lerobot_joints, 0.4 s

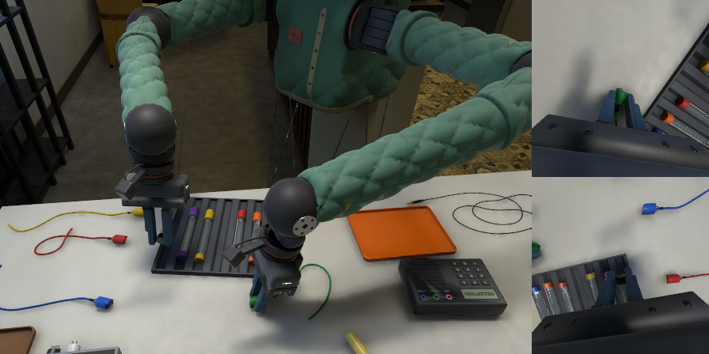R joints 94 -4 -94 58 -91 73 -158, 928 304 914, 21 19 -96, 66 -75 0, 17. L joints 110 61 -121 89 101 -62 -3, 868 507 866, 23 -12 -97, -47 -88 0, 18. Torso joints 550. Camera 1159 804 1457, -57 -55 -61, -70 71 1
{"right_j1.pos": 93.7, "right_j2.pos": -4.4, "right_j3.pos": -93.6, "right_j4.pos": 57.8, "right_j5.pos": -91.1, "right_j6.pos": 72.8, "right_j7.pos": -158.5, "right_grip.pos": 16, "left_j1.pos": 110.4, "left_j2.pos": 60.7, "left_j3.pos": -121.2, "left_j4.pos": 89.3, "left_j5.pos": 100.7, "left_j6.pos": -61.8, "left_j7.pos": -3.4, "left_grip.pos": 16, "t1.pos": 550.5}

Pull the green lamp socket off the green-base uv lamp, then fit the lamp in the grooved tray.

{"right_j1.pos": 93.5, "right_j2.pos": -4.4, "right_j3.pos": -93.6, "right_j4.pos": 57.7, "right_j5.pos": -91.1, "right_j6.pos": 72.9, "right_j7.pos": -159.0, "right_grip.pos": 0, "left_j1.pos": 110.4, "left_j2.pos": 60.7, "left_j3.pos": -121.2, "left_j4.pos": 89.3, "left_j5.pos": 100.6, "left_j6.pos": -61.8, "left_j7.pos": -3.4, "left_grip.pos": 0, "t1.pos": 550.4}
